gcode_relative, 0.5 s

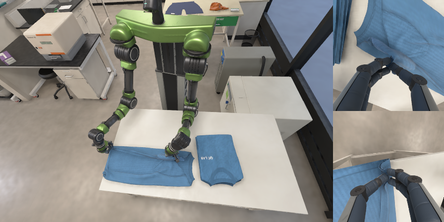R 558 -299 862, -33 -8 -94, -91 -24 33, 0, tips 0 -9 145, 12 5 147, -12 4 146. L 480 200 945, -8 -2 -100, 65 -76 -4, 0, tips 0 10 145, 12 -3 147, -12 -2 146. Base. Camera 775 346 1960, -50 -25 -83, -34 94 -8

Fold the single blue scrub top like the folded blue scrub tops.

T1 G91 G1 X13.7 Y3.7 Z-13.7 A-1.3 B3.7 C0.0 S0.0
T2 G91 G1 X45.8 Y12.2 Z-47.1 A-1.4 B3.0 C-2.6 S0.0
